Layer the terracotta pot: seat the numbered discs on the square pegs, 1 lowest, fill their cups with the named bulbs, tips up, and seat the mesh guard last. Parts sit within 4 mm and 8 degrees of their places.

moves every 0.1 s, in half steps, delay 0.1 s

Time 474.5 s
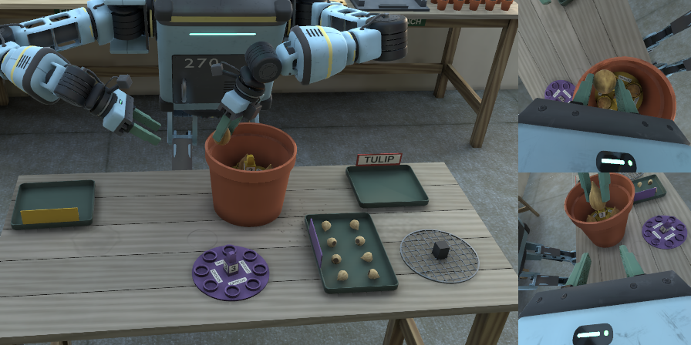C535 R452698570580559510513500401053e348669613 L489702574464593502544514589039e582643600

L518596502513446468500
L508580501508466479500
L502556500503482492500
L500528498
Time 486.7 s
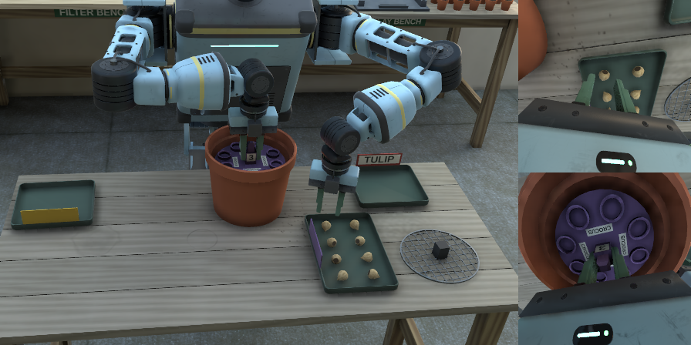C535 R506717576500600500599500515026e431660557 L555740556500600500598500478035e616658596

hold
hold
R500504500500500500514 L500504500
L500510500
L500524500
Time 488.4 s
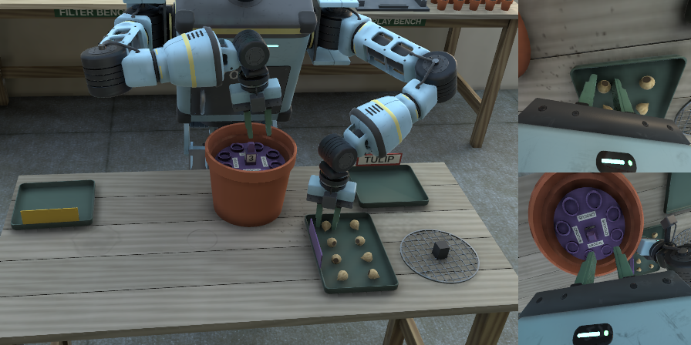C535 R514695569525597503596475514032e424656558 L555752556500600500598500478023e614664594

R573500428509502433500 L500498500
R569504430509502435500 L500492500500502500500
R562504439508502443500 L498480498500504502500
R543504455506502459500 L487452495499512510500e511476511
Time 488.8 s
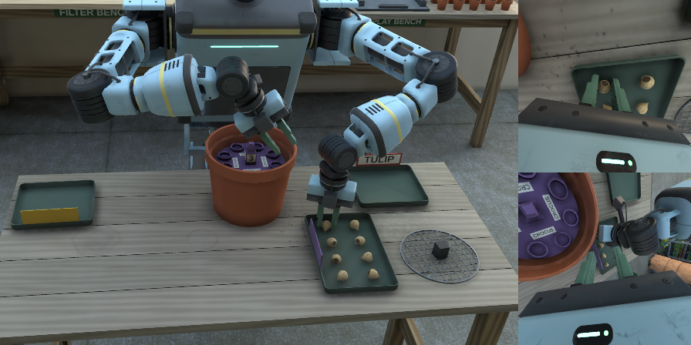C535 R529694554567574509573433509032e419675559 L555750556500600500597500477023e615663595

R528502475503502474500 L477422492496524521500e520464520
R513500489 L464396486489540531500
R504504498 L452384483484554542500
L447378477477560547500
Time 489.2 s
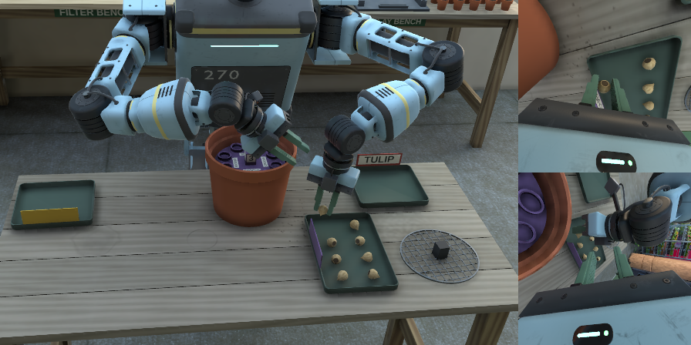C535 R534694549578562510561421507032e419680560 L548732554481598497588515455023e620657601

L452380479471560547500
L464390486465560548500
L479408490459558547500e530520539
L491442495455550545500e529534541
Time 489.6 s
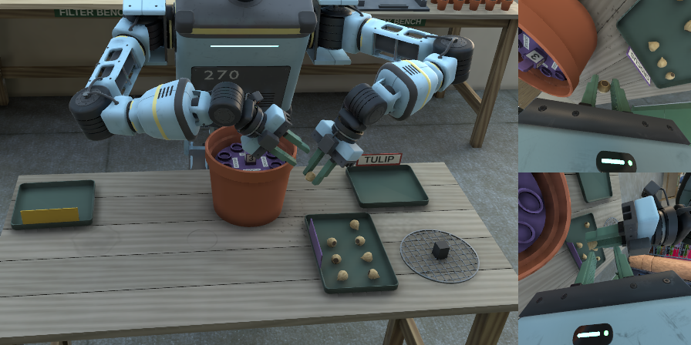C535 R534694549578562510561421507032e419680560 L540709550450586493555526421023e625658606

L498470498452544543500e527550543
L502490498458536537500e520548536
L502502500467526526500
L500502500480514516500
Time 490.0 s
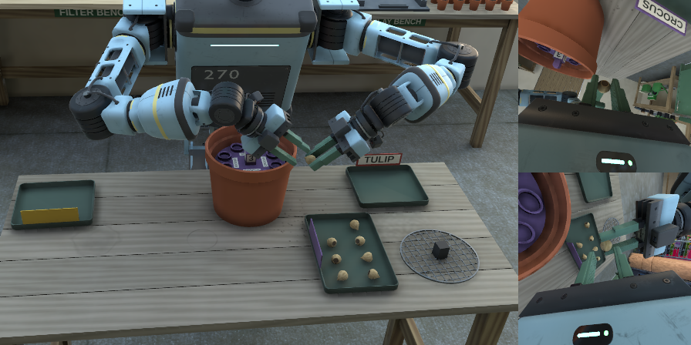C535 R534694549578562510561421507032e419680561 L539701550421561490517505402023e631668616

hold
hold
L500500500500500500500
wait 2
R502500502498500498500
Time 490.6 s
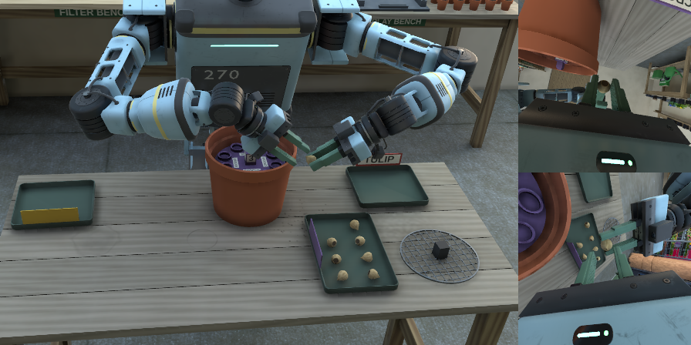C535 R534694549578562510561421507032e419680561 L539701550418556490513500401023e632669617

R506502503
R515506504498500496500
R521510504498500496500
R523512504
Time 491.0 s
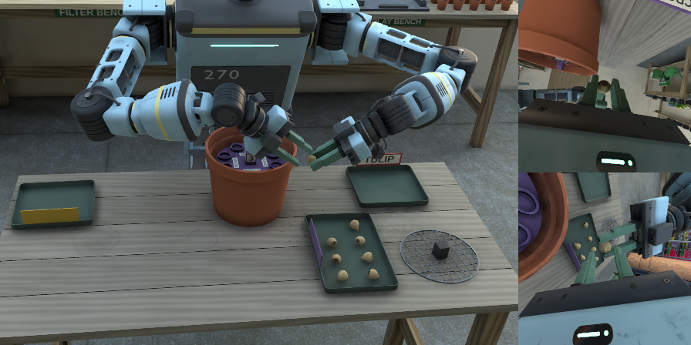C535 R537696550579560509560420509032e420681561 L539701550418556490513500401023e632669617

R521514504
R514510502
R506506499
R502502500
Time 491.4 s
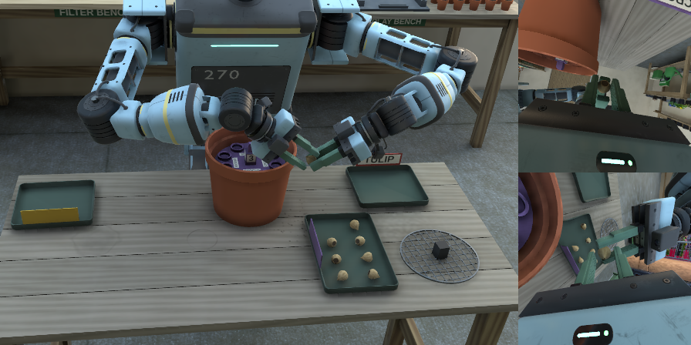C535 R540698550580560508559420509032e423682560 L539701550418556490513500401023e632669617

R500500500500500500487
hold
hold
hold
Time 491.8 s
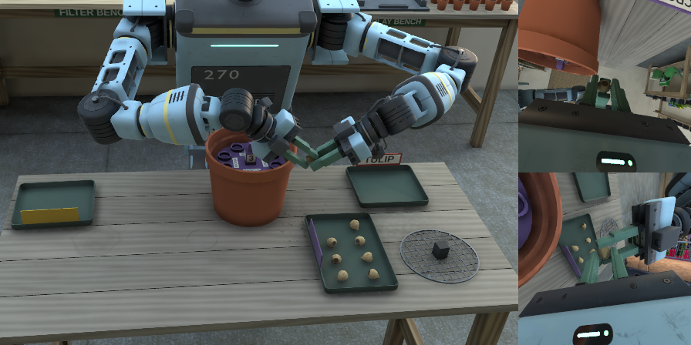C535 R540698550580560508559420509022e423682560 L539701550418556490513500401023e632669617

L500500500500500500512
R500502500500500500497
hold
hold
R500498500
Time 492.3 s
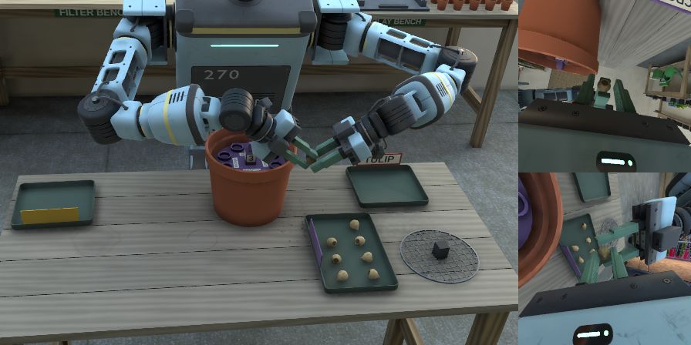C535 R540698550580560508559420509022e423682560 L539701550418556490513500401035e632669617

R496494498 L506496501
R490492499 L516490500498502500500
R486490499 L530486495496504496500
R486490501 L539486486493506491500
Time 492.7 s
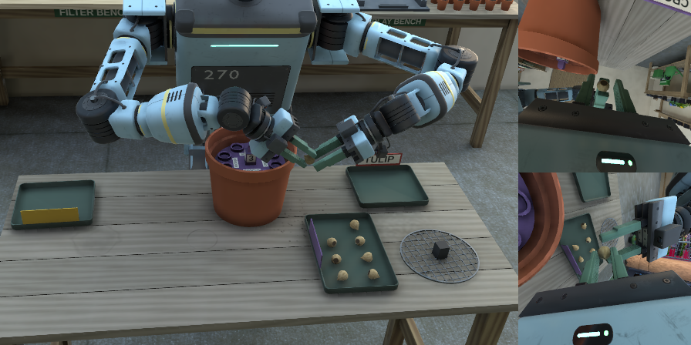C535 R538696550580560508559420509022e421682561 L542699550418557490511499401035e632669618

R487494509 L544490475485514475500
R482498522500500502500 L545500465476526462500
R469500546497500512500 L542518461469536451500
R457500569497500526500 L540540464468544445500
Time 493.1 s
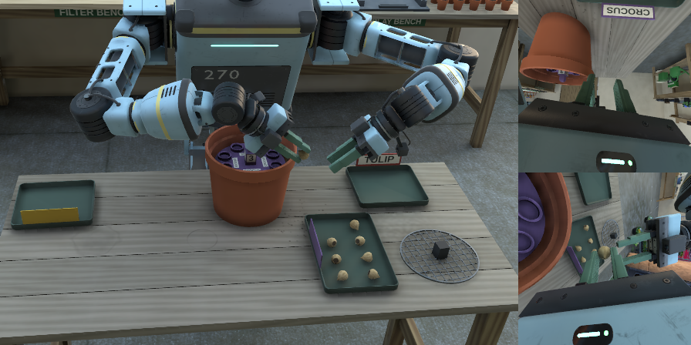C535 R535696554578561508561421509022e419681561 L551699544430571492495484401035e631666615

R451498584496498543500 L531570473472550443500e466486449
R445500590494498559500e526410483 L522600480476554442500e464496449
R441508593493498567500e553402484 L513616489482558442500e458508448
R441518591493500569500e571414490 L506618495488558445500e452514447
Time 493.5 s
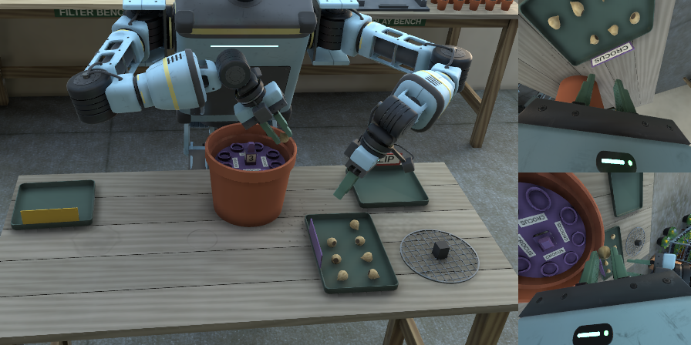C535 R522696574547588505587453513022e422663558 L557719538468595497444478420035e622664602

R443542589493500567500e582440495 L500612500493554450500e450518449
R450562578492498561500e586466499 L500592500498546460500e453518459
R464562558495498545500e573492502 L500562500499530472500
R480546534499500526500e547504503 L500532500499516486500
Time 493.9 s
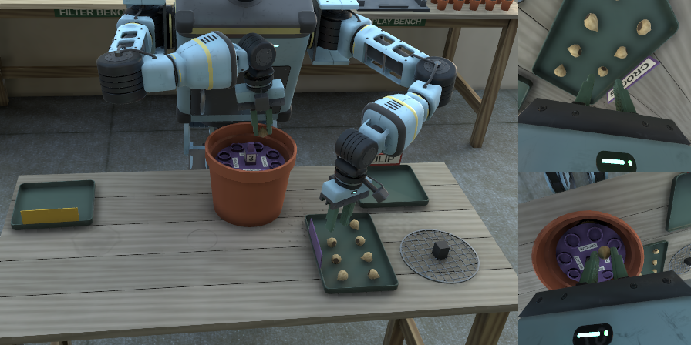C535 R511708590506600500599494514022e438655557 L557739538497600500416498445035e612668592

R488526517499500514500e524506501 L500514502501506494500
Re508500501
hold
R502500500
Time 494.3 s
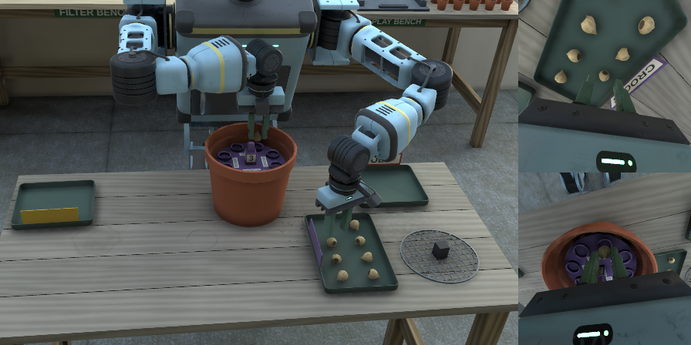C535 R510711593500600499599500514022e441655558 L557740538500600500415500447035e611668592

hold
hold
R500502500 L498502500
R500506500498500502500 L498510500
R500514500496500504500 L500524500
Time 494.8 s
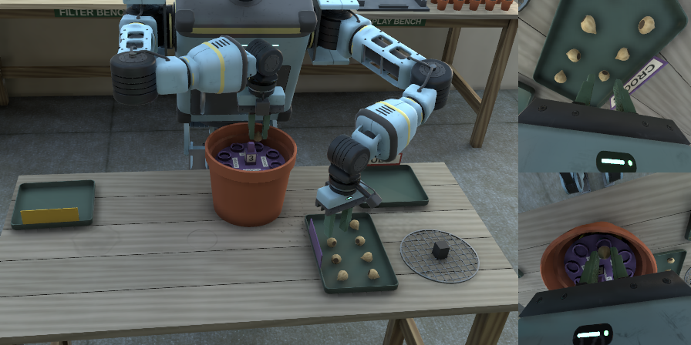C535 R510711593500600499599500514022e442656558 L557741538500600500415500447035e610669592

R500518500494500505500 L500536498
R500522500 L500540500
R500522500 L500538500
R500516500 L500528500
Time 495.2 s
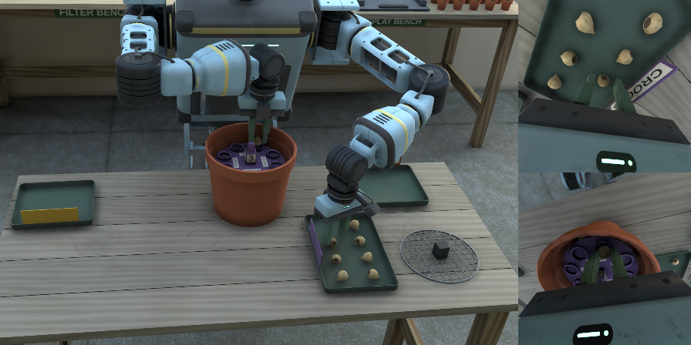C535 R510715593497600497599503514022e444656558 L557747538500600500415500447035e609672591

R500508500 L500516500
hold
R500500500500500502506 L500502500498500500486
L500500500
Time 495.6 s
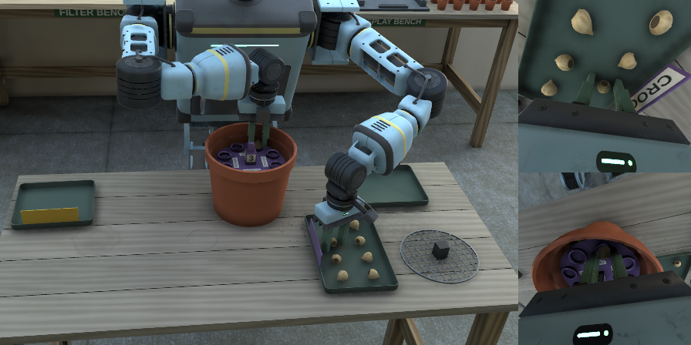C535 R510717593497600497599503514022e444658558 L557751538500600500415500447035e609674591

R500500500500500500500 L500500500500500500500
hold
R500498500 L500498500
R500492500 L500492500500500500497
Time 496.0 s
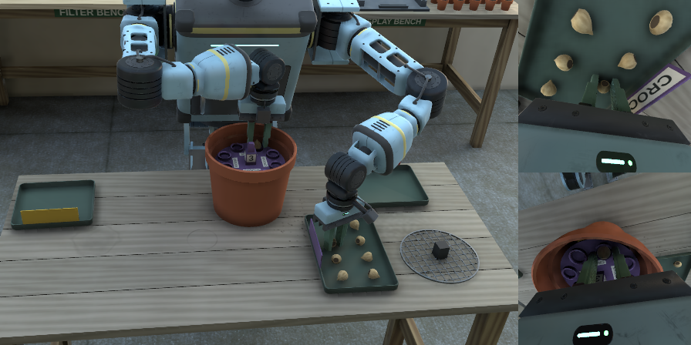C535 R510717593497600497599504514028e444658558 L557752538500600500415500447023e609674591

R502478498 L500480500
R503450494502500496500 L496450502500496504500
R510424483503500490500 L491420507499490508500
R524414459503500474500 L479398514500476520500
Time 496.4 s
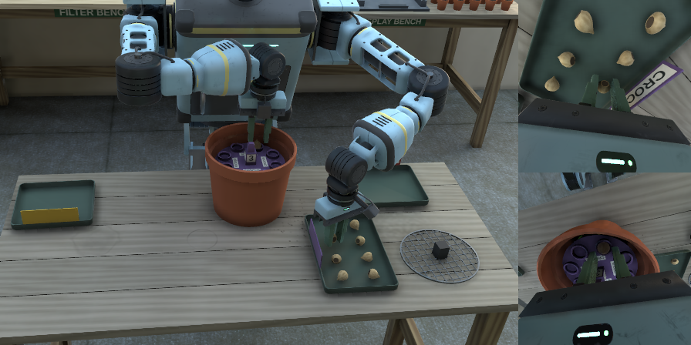C535 R511709591499600497599501514028e442653558 L556744538498600500416498445023e612669593

R537418434505500457505 L466386524502460534500e542462534
R549442408510500445500 L455378529505448546500e544466540
R557472397511500436500e422562500 L447380534510444553500e545480545
R561492393511502432500 L447390534516442557500e541492546
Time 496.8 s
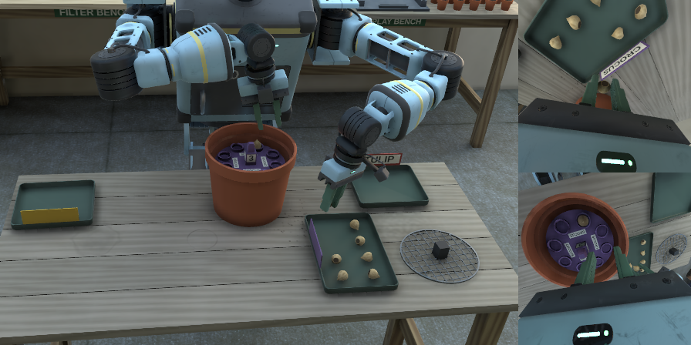C535 R518695579526596502595474514033e430655557 L550722543476597497435482426023e618664598

R561498395511502434500 L451406531522444558500e537502546
R552504406510502443500 L464442522528448559500e533518545
R544504421507502451500 L477468512530450559500
R529506451503502468500 L491490507532458555500
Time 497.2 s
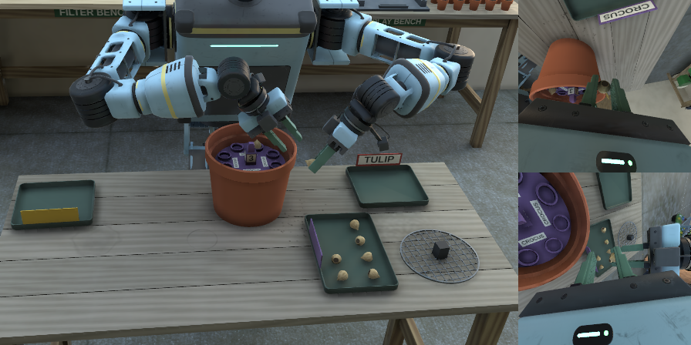C535 R530693557567573509573432509033e420673559 L540702549440580493481478404023e627664609

R515502474500500482500 L498496502529468547500
R507502491 L500502498521480530500
L500502498512490515500
L500500500505496508500
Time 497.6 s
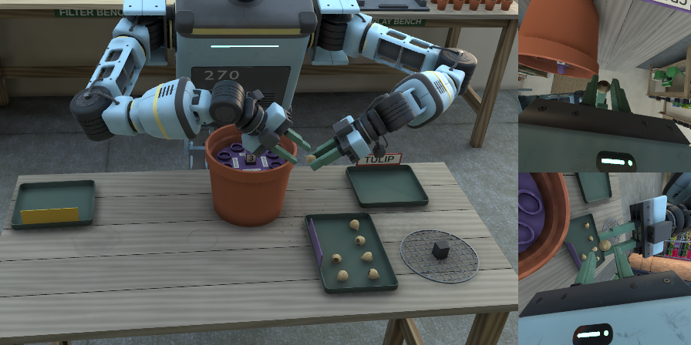C535 R535693549578562510561421508033e419680560 L539701550419557490511498401023e631671617

hold
hold
hold
R502502502500502498500
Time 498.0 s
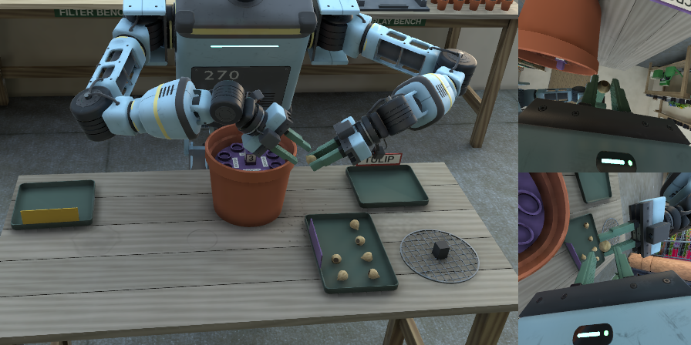C535 R535694549578562510561421508033e419680560 L539701550418556490512500401023e632671617

R504504502
R510508503498502498500
R519512504496500498500
R523516504498500498500
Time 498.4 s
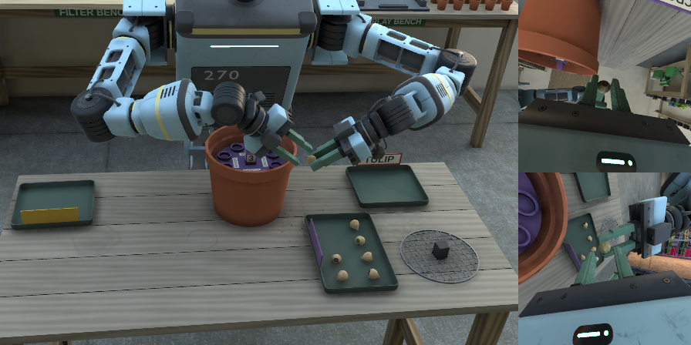C535 R537695550579560508560420509033e420682560 L539701550418556490512500401023e632671617

R520516502
R512512501
R506506501
hold
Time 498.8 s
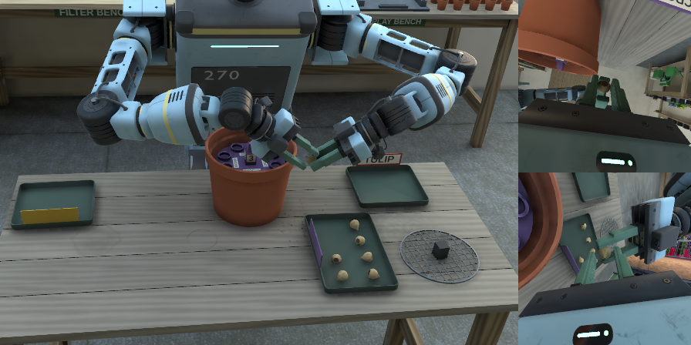C535 R540698550580560508559420509033e423683560 L539701550418556490512500401023e632671617

R502500500500500500487
hold
hold
hold
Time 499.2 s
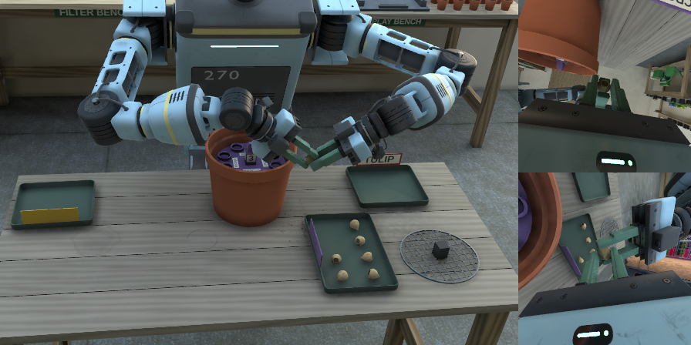C535 R540698550580560508560420509022e423683560 L539701550418556490512500401023e632671617

L500500500500500500512
R500500500500500500497
hold
hold
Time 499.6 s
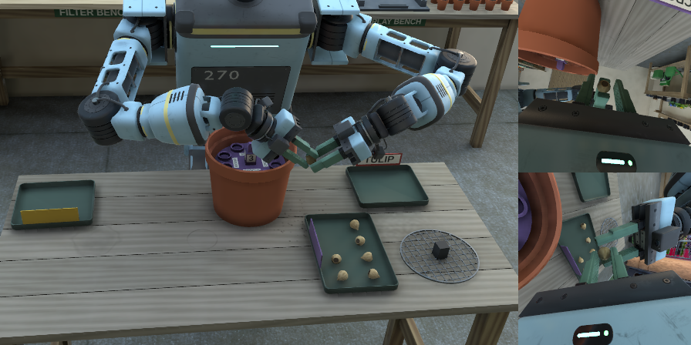C535 R540698550580560508560420509022e423683560 L539701550418556490512500401035e632671617

R498498500
R494496499 L506496501
R488490499 L516490502
R477476509 L533486507504498498500
R466466522498500504500 L545486511512494495500
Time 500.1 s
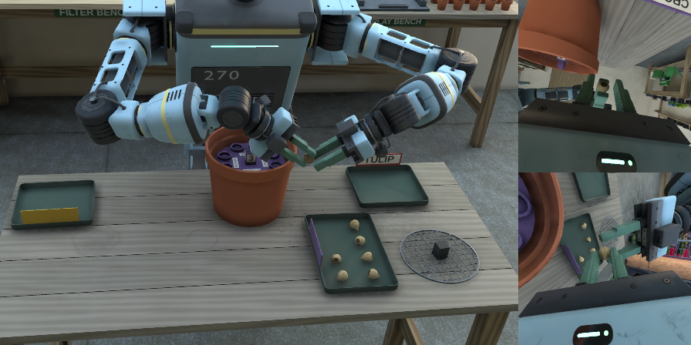C535 R537695551580560508559420508022e421682561 L543699551418557490513501401035e633670619

R450476544498500514500 L554490514527480487500
R435490565497500525500 L558496516542468479500
R422500581496498543500 L562500518554456474500
R417504587494496559500e499412490 L564500519559446470500
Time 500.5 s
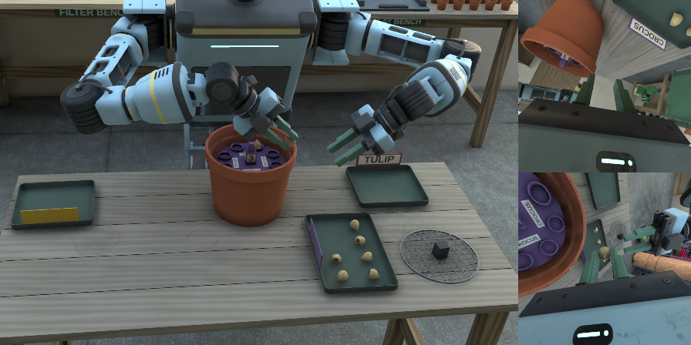C535 R524692564567574506574433510022e413672560 L555698554429570491537525411035e636664625

R417516587493496565500 L562506520555440468500e503460508
R417536587493498569500 L562516518551436466500
R420562583493498567500 L552542515549432465500
R427578574494496561500 L537572510545428465500
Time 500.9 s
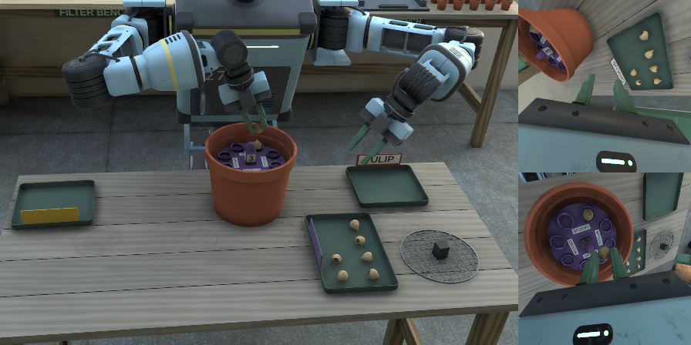C535 R508698580529596502595471514022e417659559 L567700557451587493575538446035e636659626

R445568554497496545500 L521598504536424464500
R467546532499498528500 L508614501530424463500
R486524516499500514500 L502618500524424463500e474514446
R496508504 L500612500516426466500e470516445
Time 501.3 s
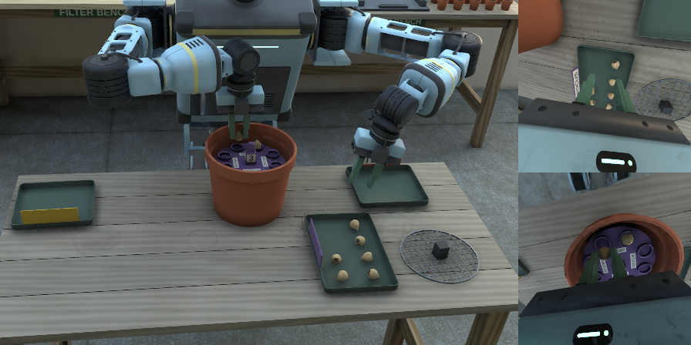C535 R497711591500600500599500516022e428658557 L571726558483599498598517512035e632661617

L500588500509440473500e468518449
L500562502506458479500
L500532500503476488500
L500512500
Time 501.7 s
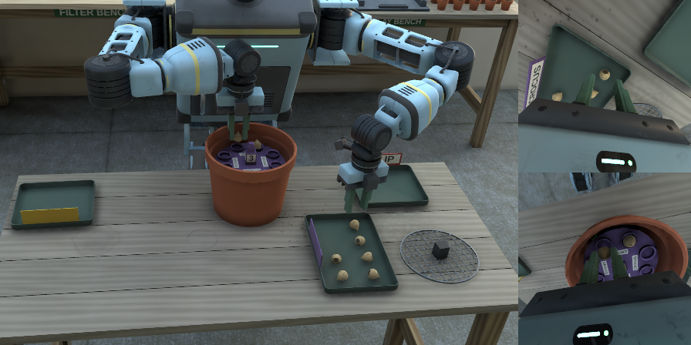C535 R497711591500600500599500516022e428658557 L571740558500600500589500545035e627664609

hold
hold
hold
R498502500 L498502500
R498506502 L500510500
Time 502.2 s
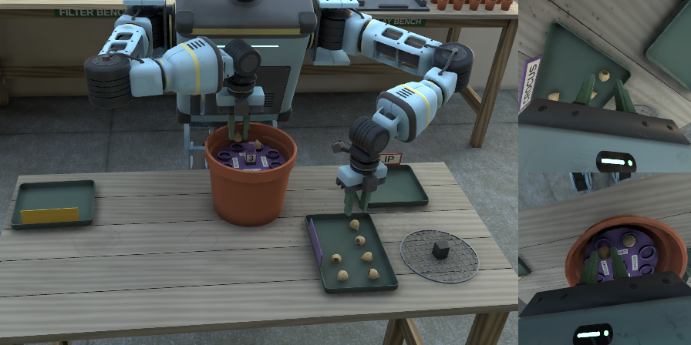C535 R497711591500600500599500516022e428658557 L571741558500600500589500545035e627664609

R500514502 L500524500
R500522500 L500536500500498500500
R498524500 L500540500
R498524500 L500538500
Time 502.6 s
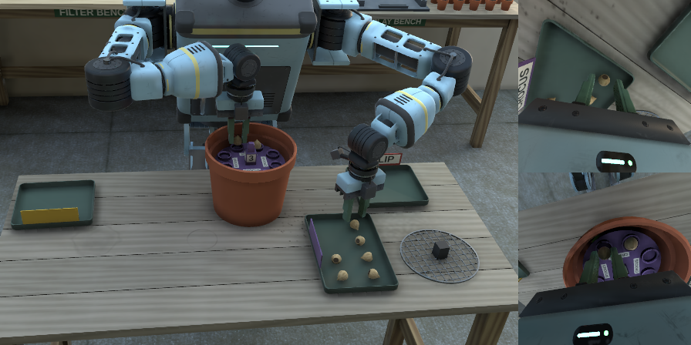C535 R497714591500600500599500516022e428659557 L571746558500600500589500546035e626666608

R500518500 L500526500
R502508500 L500514500
R500502500
R500500500500500500506 L500502500500500500486
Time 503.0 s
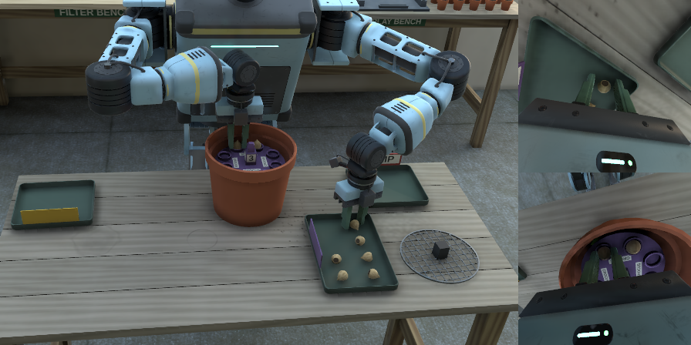C535 R497717591500600500599500516022e428662557 L571751558500600500589500546035e626669607

hold
R500500500
hold
L500498500
R500492500 L500492500500502500497
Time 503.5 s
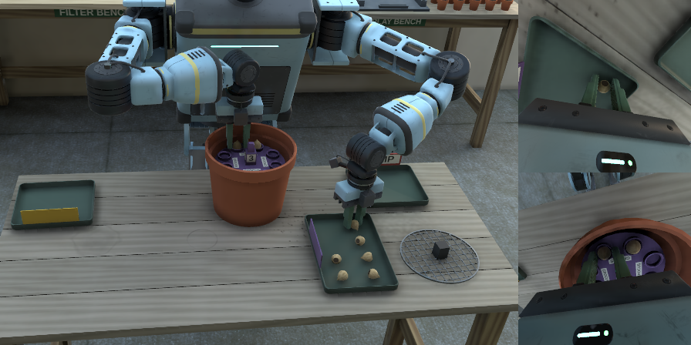C535 R497717591500600500599500516028e428662557 L571751558500600500589500546023e626669607

R500478500 L498480498500504502500
R506450495502500498500 L487450495499514508500
R515424486501500492500e488456503 L473420493496530515500e511466511
R532412464504502477500 L457398491490550523500e512462515
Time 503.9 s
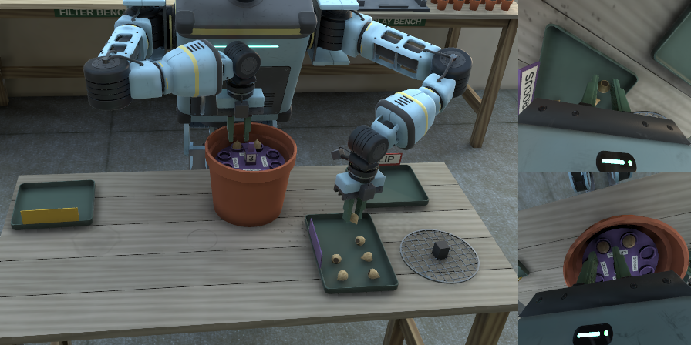C535 R499707589503600501599497516028e427656557 L569741557494600499594506535023e627665609

R550416442506502463500 L442384484485566532500e509466513
R566442423507502453500 L436380483480574536500e507472511
R577470411506502445505 L432380481474578537500
R583490407506504443500 L432390481468578536500
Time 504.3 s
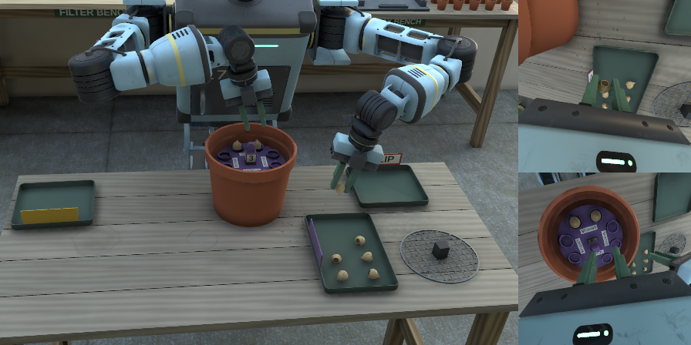C535 R512694574535593505592464514028e419659558 L555715554467594495593531480023e629659611

R583498407508504443500 L434410483461574534500
R579502411508502443500 L440444482455570535500
R574504420506502447500 L446472486451568535500
R558506438504502459500 L463490490445564534500
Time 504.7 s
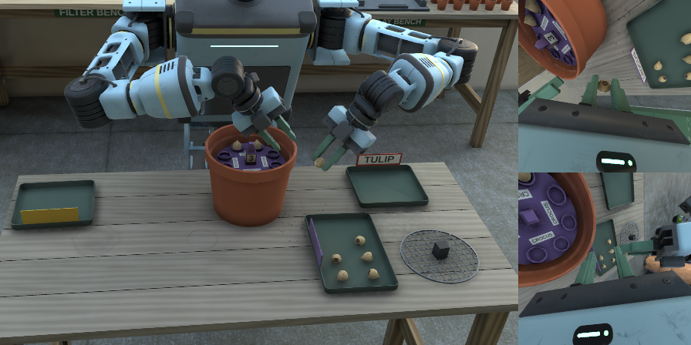C535 R529693555570571509570429509033e418676560 L541701551440580493557536426023e628663611

R538504460503502474500 L481498494441558532500
R518502482 L494502497445548528500
R508502495 L498502498448540524500e511534525
R502500500500500498500 L500500500463526516500
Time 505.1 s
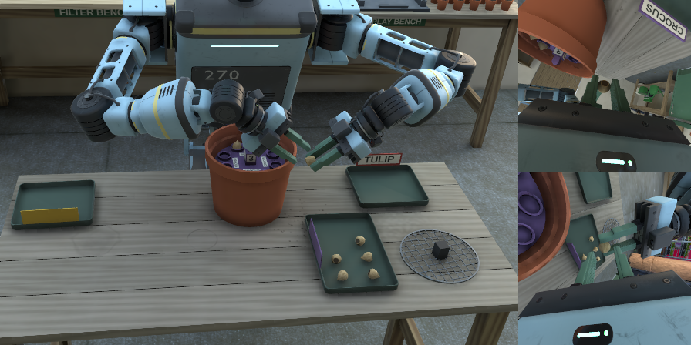C535 R535693549578562510562422507033e420681561 L539701550421561490518508402023e631672616

L500500500481514510500
L498502500492506505500
hold
L500500500
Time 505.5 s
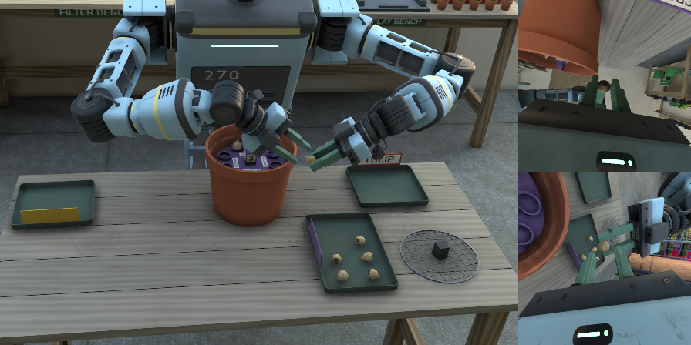C535 R535693549578561510561421507033e420681561 L538701550418556490512500401023e631674617

hold
R500502502
R502504502498500498500
R504506502498502498500
R510510501498502498500
R516514502498500496500
